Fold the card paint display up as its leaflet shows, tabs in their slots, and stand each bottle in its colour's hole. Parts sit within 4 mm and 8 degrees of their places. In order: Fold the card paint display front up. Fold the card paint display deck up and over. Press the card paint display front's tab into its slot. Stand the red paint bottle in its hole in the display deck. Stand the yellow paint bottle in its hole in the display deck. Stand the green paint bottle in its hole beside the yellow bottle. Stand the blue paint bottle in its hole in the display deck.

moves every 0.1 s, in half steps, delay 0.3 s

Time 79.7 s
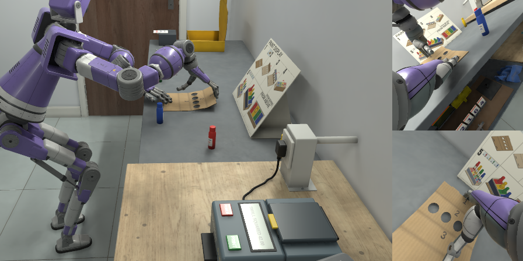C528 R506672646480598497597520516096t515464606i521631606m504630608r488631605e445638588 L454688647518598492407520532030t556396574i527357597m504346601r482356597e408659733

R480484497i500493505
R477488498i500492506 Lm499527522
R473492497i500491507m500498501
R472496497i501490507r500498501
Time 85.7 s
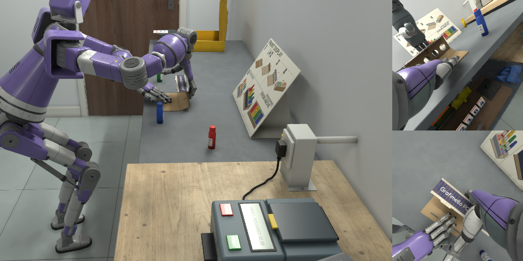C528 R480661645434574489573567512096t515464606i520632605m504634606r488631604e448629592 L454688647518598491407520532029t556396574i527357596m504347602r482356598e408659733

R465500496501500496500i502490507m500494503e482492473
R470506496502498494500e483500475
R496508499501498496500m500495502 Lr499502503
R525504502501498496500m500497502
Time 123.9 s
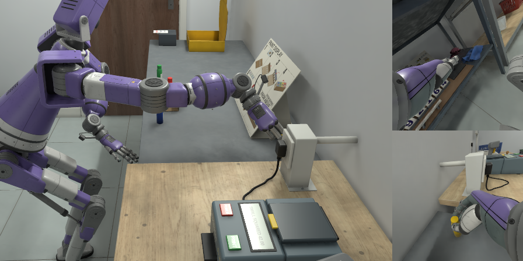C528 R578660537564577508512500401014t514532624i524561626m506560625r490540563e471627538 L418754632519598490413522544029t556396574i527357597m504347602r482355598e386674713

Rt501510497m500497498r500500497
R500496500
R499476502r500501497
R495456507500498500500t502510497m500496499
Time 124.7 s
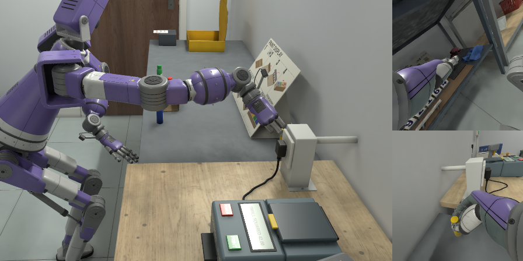C528 R577654538564577509514500401014t514532624i524561626m506560625r490541557e471625537 L418754632519598490413522544029t556396574i527357597m504347602r482355598e386674713

R435472573499474502500
R435478573499478502500
R435482571499476502500
R438486570501474503500
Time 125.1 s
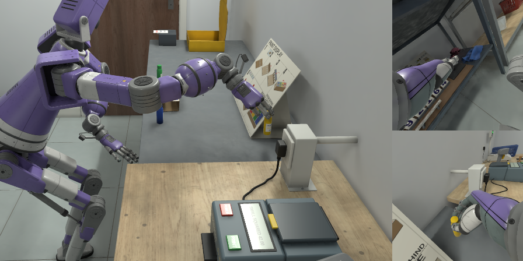C528 R563645553561577520532499405013t515532624i525561626m506559625r490543556e466621525 L418754632519598490413522544029t556396574i527357597m504347602r482355598e386674713

R439488566501470503500
R441488566499466502500
R441490566499464502500
R438490570499464502500
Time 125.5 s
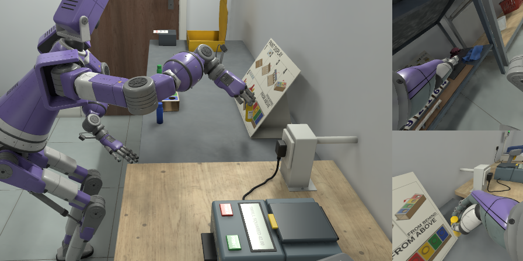C528 R549641569556577531549499413013t515532624i525561626m506559625r490543556e463620520 L418754632519598490413522544029t556396574i527357597m504347602r482355598e386674713

R434490575499464502500
R434492575499466502500e500492500
R433492576499466502500e502488505
R433492576499466502500
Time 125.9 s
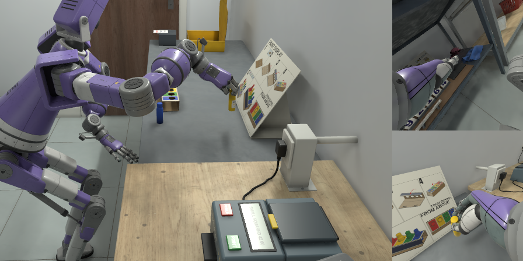C528 R535639584546578543570498429013t515532624i525561626m506559625r490543556e461619517 L418754632519598490413522544029t556396574i527357597m504347602r482355598e386674713

R434494575499466502500
R434496575499464502500
R440496570499464502500
R443496567499466502500
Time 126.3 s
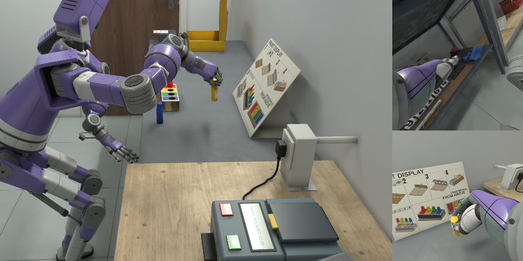C528 R520637601532579553586498449013t515532624i525561626m506559625r490543556e462618518 L418754632519598490413522544029t556396574i527357597m504347602r482355598e386674713

R446496564499468502500e512490521
R447500560499472502500
R447502562500478500500t503512497i498491497
R446502564502482501500
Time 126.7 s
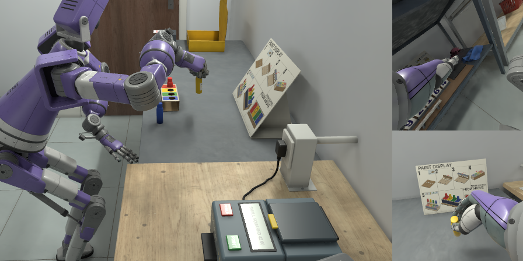C528 R506636617517579558596499473013t515532624i525561626m506559625r490543556e464617522 L418754632519598490413522544029t556396574i527357597m504347602r482355598e386674713

R444506565502482501500
R444512563499480502500
R444516563499476502500
R447518562500474500500e513496543
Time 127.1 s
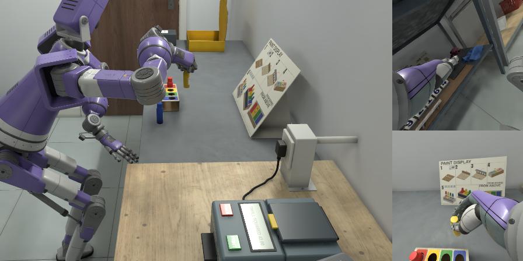C528 R493636631507579560599499490013t515532625i525561626m506559625r490543556e468616530 L418754632519598490413522544029t556396574i527357597m504347602r482355598e386674713

R458520549500480500500e510500533
R469520536500486500500
R483522519500492500500
R494522504
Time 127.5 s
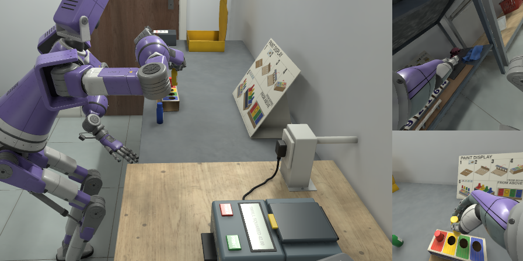C528 R481640645496580560600500507013t515532625i525561626m506559625r490543556e471616540 L418754632519598490413522544029t556396574i527357597m504347602r482355598e386674713

R501512498
hold
hold
hold
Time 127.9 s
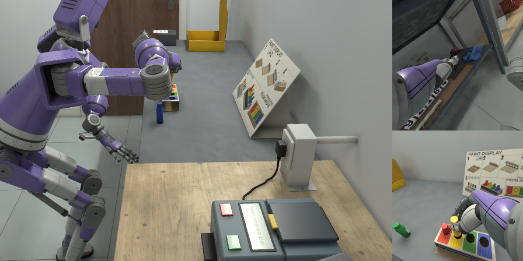C528 R478645648493580560599500512013t515532625i525561626m506559625r490543556e473618543 L418754632519598490413522544029t556396574i527357597m504347602r482355598e386674713

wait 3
R503506499501500503500
R506514500502500505500
R504516499
R503514499
R500514500
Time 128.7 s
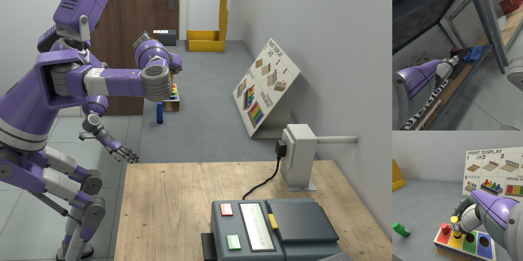C528 R478646648492579560599501512013t515532625i525561626m506559625r490543556e473619543 L418754632519598490413522544029t556396574i527357597m504347602r482355598e386674713

R500514500
R498508499
R500502500
hold
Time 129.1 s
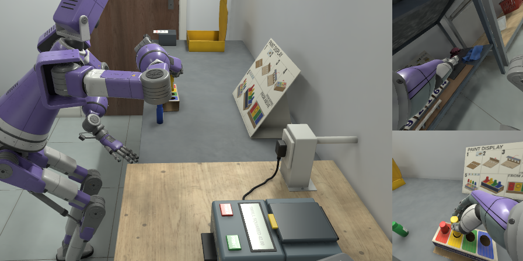C528 R479649648491579561599502512013t515532625i525561626m506559625r490543556e473621542 L418754632519598490413522544029t556396574i527357597m504347602r482355598e386674713

hold
R498514499
R496530499
R496536499499500502500
R498534499
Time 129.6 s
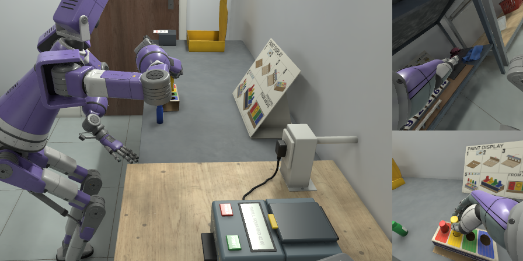C528 R479650648491579561599502512013t515532625i525561626m506559625r490543556e473622542 L418754632519598490413522544029t556396574i527357597m504347602r482355598e386674713

R498526499
R498520499t502509498i498493498m500498499
R500510500t501503499i499498499m500499499
Rt500499500i500501500m500501500
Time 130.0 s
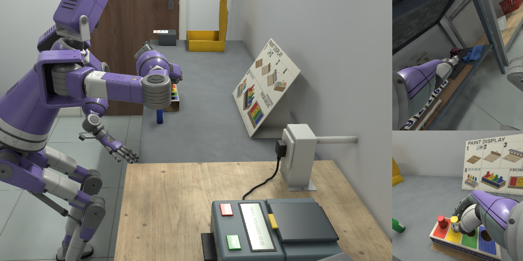C528 R478657648491579560599503512013t515532625i525561626m506559625r490543556e473626542 L418754632519598490413522544029t556396574i527357597m504347602r482355598e386674713

R500502500t500499500i500501500m500502500
Rt500498500i500502500m500502500
Rt500498500i500502500m500503500
Rt500495500i500506500m500506501r500499502
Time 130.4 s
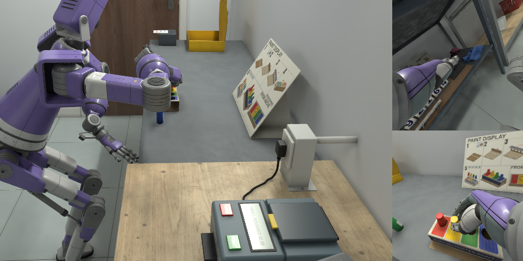C528 R478659648491579560599503512015t515530625i524562626m507559625r490543556e473628542 L418754632519598490413522544029t556396574i527357597m504347602r482355598e386674713

Rm500507501r500499505
Rm500505500r500499505
Rt500499500r500499505
Rr500499505
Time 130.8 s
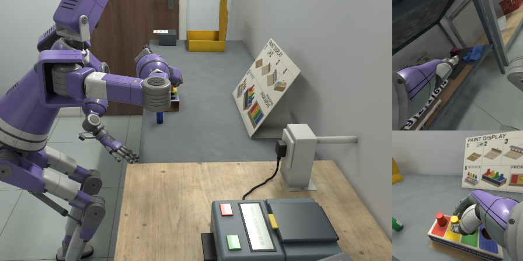C528 R478659648491579560599503512024t515527625i524566626m507565625r490543557e473628542 L418754632519598490413522544029t556396574i527357597m504347602r482355598e386674713

Rr500499504
Rr500499503
Ri499499499r500499502
hold
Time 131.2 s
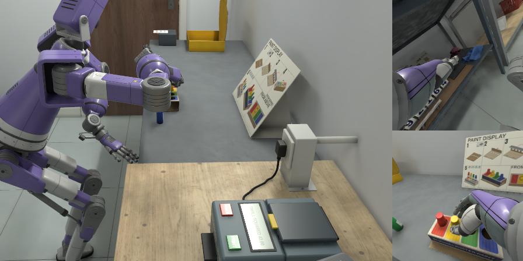C528 R478659648491579560599503512029t515525625i524569626m507568625r490541563e473628542 L418754632519598490413522544029t556396574i527357597m504347602r482355598e386674713

Rt500501500
hold
R500496500
R500480494
R500462494t500498499i500503500m500502500
R497452508500496500500t500492499i500508500m500508500
R490456530502494501500t500492500i500508500
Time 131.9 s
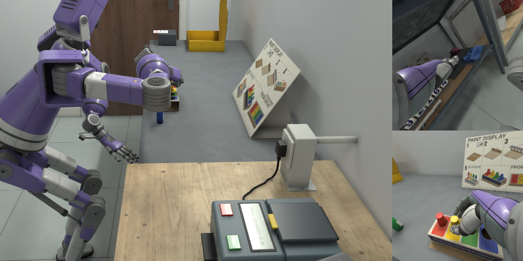C528 R478659648491579560599503512027t515525625i523568625m507568625r490540566e473628542 L418754632519598490413522544029t556396574i527357597m504347602r482355598e386674713

R482466559503490499500e511476553
R477484579503488499500e512484576
R474492588503486499500e509494584
R474494586503486499500e504500580
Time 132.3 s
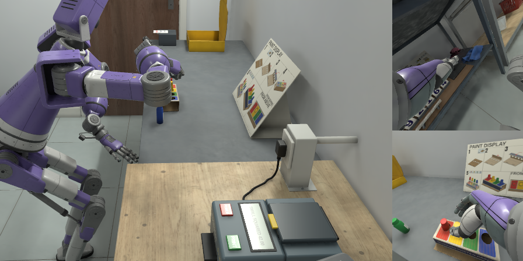C528 R477650650489579561599503514040t515520624i523574625m507574625r490540566e473623544 L418754632519598490413522544029t556396574i527357597m504347602r482355598e386674713

R474498588504486499500e499498576
R474502586504486499500e495502575
R478506577503488499500
R482508566503490499500
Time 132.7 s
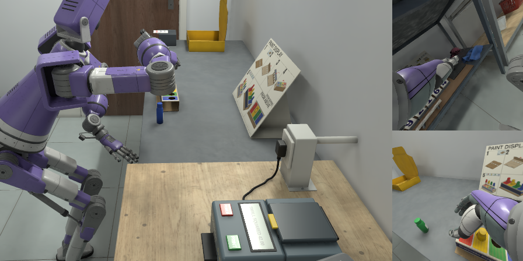C528 R471647668483578560597502524044t515517625i523576625m507576625r490540566e475620561 L418754632519598490413522544029t556396574i527357597m504347602r482355598e386675713

R482508557503490499500
R484510552503492499500
R491506533
hold
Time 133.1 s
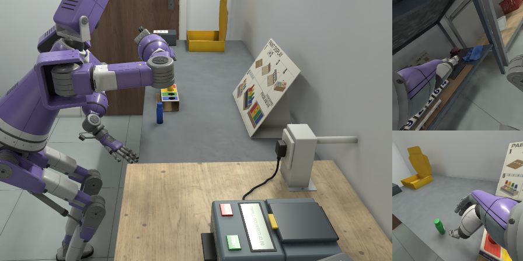C528 R466648686478577560594501534044t515517625i523576625m507576625r490540566e474621576 L418754632519598490413522544029t556396574i527357597m504347602r482355598e386674713

hold
hold
hold
R498516518t500504500i500498500m500497500
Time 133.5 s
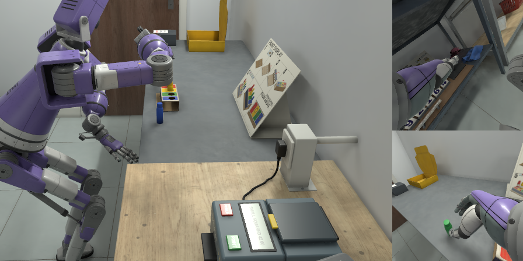C528 R464649693476577559593500537044t515517625i523576625m507576625r490540566e472622583 L418754632519598490413522544029t556396574i527357597m504347602r482355598e386674713

R497532533i500500501m500499500
R496534537t500509499i500498500m500497499r500500499
R494532530t500504500i500496500m500496500r499500500
R492530525t500504500i500494500m500495500r499500500
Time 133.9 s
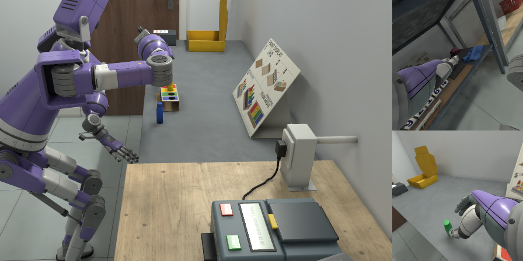C528 R464651694476577560593500537043t515518625i523576625m507576625r490540566e472623584 L418754632519598490413522544029t556396574i527357597m504347602r482355598e386674713

R491526520t500502500r500500501
R496516511i500495500m500496500
R499504504t500504499i500498499m500498499r501500500
Rt500501500i500498500m500499500
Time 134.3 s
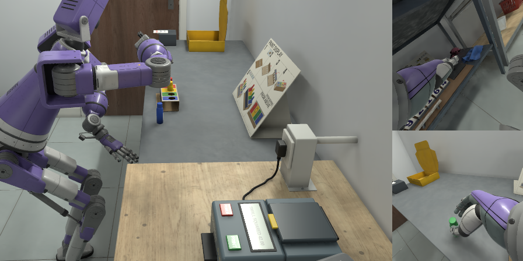C528 R462658701476577560593500537032t515524624i523572625m507571625r489540566e470627590 L418754632519598490413522544029t556396574i527357597m504347602r482355598e386674713

Rt500502500i500498500m500499500
Rt500499501i500499501m500499501
Rt500503500i500495500m500496500
Rt500504500i500495500m500495500
Rt500505500i500494500m500495500
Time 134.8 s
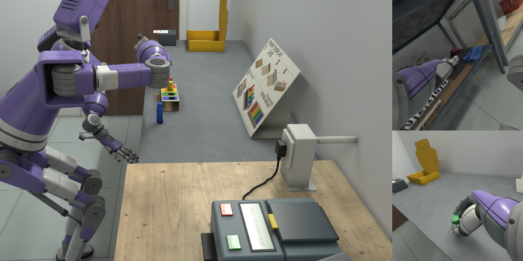C528 R462660703476577560593500537025t515527624i523567625m507568625r490540566e469628592 L418754632519598490413522544029t556396574i527357597m504347602r482355598e386674713

Ri500494500m500495500
Rt500499500i500499500m500495500
Ri500500499m500495500
Rt500505499i500496499m500499500
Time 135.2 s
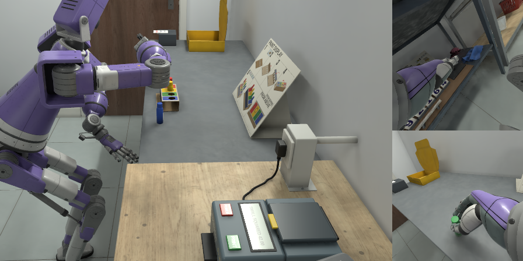C528 R462660703476577560593500537017t515530624i524563626m506563625r490540566e469628592 L418754632519598490413522544029t556396574i527357597m504347602r482355598e386674713

Rt500511498i499494499m500499499r500500498
Rr500500497
Ri499494498m499497498
Ri499493498r500500497
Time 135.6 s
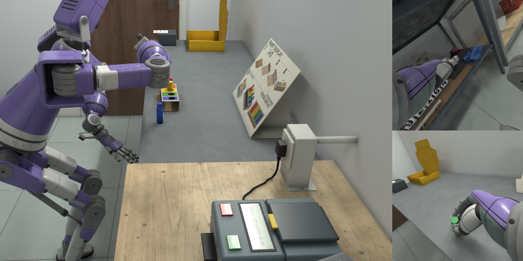C528 R462660703476577560593500537017t515529625i524561625m507559626r490540566e469628592 L418754632519598490413522544029t556396574i527357597m504347602r482355598e386674713

Rt501509497r500500497
Rt501510497i499493498
Rr500500497
R500496500
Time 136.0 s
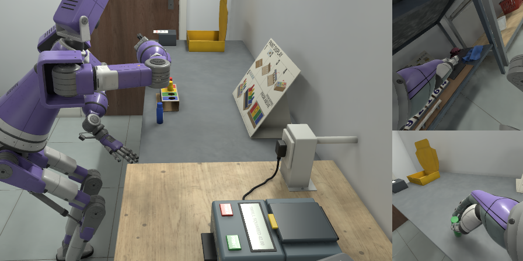C528 R462660703476577560593500537014t515531625i524561626m506560625r490540562e469628592 L418754632519598490413522544029t556396574i527357597m504347602r482355598e386674713

R501478498i498492497r500501497
R503454492t502510497
R509440467m500497499
R516438442t502511497r499501499
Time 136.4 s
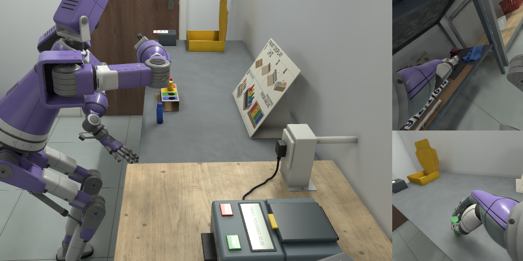C528 R462659703476577560593500537014t515531624i524561626m506560625r490540559e469628592 L418754632519598490413522544029t556396574i527357597m504347602r482355598e386674713

R520440422498502499500t502512497i499492498
R522444417m500497499r500501499
R524446413r500501499
R525446409497500501500i498491497r500501499
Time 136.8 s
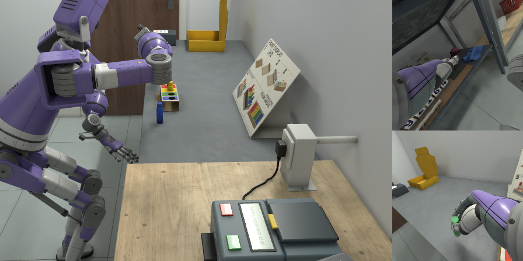C528 R464646693477577560593500536014t515531624i524561626m506560625r490542557e472622585 L418754632519598490413522544029t556396574i527357597m504347602r482355598e386674713

R523450409496502501500
R523452409
R524454411498500499500e490476412
R525454409498502499500
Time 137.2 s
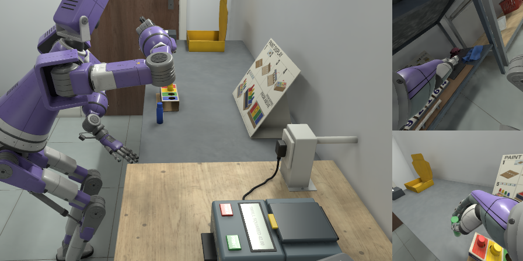C528 R470634674478577559594500535014t515531624i524561626m506560625r490543556e474616567 L418754632519598490413522544029t556396574i527357597m504347602r482355598e386674713

R526460407496502499500
R526472405
R521508421497502501500
R516544442497502501500
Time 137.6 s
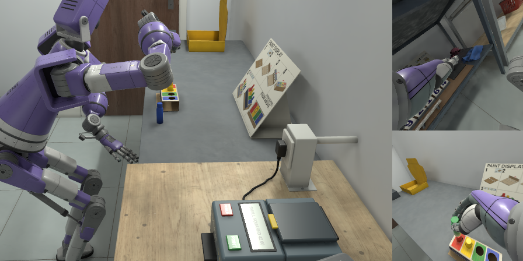C528 R475624654480578559594500533014t515531624i524561626m506560625r490543556e473611548 L418754632519598490413522544029t556396574i527357597m504347602r482355598e386674713

R510570470
R503580491498500499500
R500572500
R500554500
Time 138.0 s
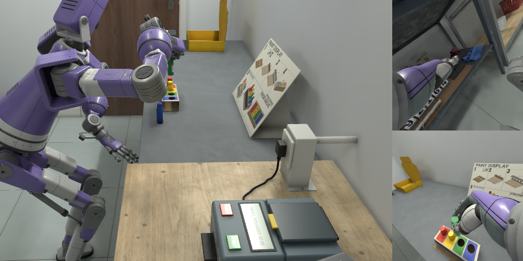C528 R479628638480579558595500532014t515531624i524561626m506560625r490543556e468614531 L418754632519598490413522544029t556396574i527357597m504347602r482355598e386674713

R500538500e498510495
R500524500e499508497
R500510500e500508500
R500504500e500502500
